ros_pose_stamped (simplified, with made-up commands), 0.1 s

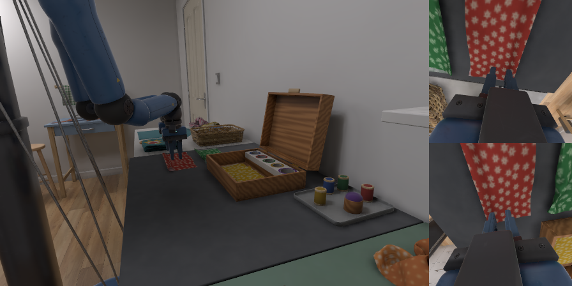R 397 93 48, 1 0 -100, 98 -17 1, 22. L 427 260 47, 0 0 -100, -99 17 0, 22. Base. Camera 107 -834 332, 44 87 -24, 89 -46 -4
right_pose: {position: {x: 0.3972, y: 0.0928, z: 0.0481}, orientation: {x: 0.766, y: 0.642, z: 0.003, w: 0.001}}
right_gripper: {position: 0.0220}
left_pose: {position: {x: 0.4269, y: 0.2596, z: 0.0466}, orientation: {x: -0.644, y: 0.765, z: 0.000, w: 0.001}}
left_gripper: {position: 0.0218}
base: {forward: 0.0000, left: 0.0000, turn_left: 0.000}

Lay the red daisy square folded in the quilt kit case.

right_pose: {position: {x: 0.3786, y: 0.0964, z: 0.0438}, orientation: {x: 0.766, y: 0.642, z: -0.001, w: 0.000}}
left_pose: {position: {x: 0.4074, y: 0.2626, z: 0.0433}, orientation: {x: -0.644, y: 0.765, z: 0.001, w: 0.000}}
base: {forward: 0.0001, left: 0.0000, turn_left: 0.000}
